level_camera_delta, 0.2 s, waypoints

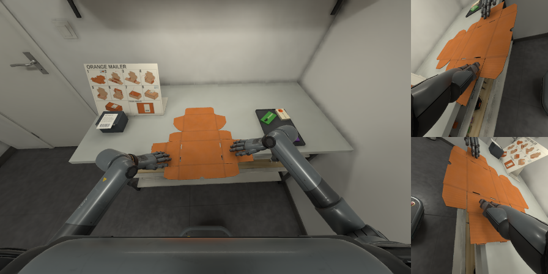R 227 616 353, 12 99 -6, -86 13 49, 28, tips 58 103 74, 33 143 96, 6 151 103, -22 145 97. L -253 618 270, -9 99 -10, -63 -14 -77, 29, tips 58 -103 74, 33 -143 96, 6 -153 101, -22 -144 97. Base. Head 0 52. Camera 1444, 0 79 62, 100 0 0

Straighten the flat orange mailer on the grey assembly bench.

R494490504500499499495i500500499m500491508r500499501 L499487505497501501492t501500500i500500500m500516515r500500500 B500500500 E500500
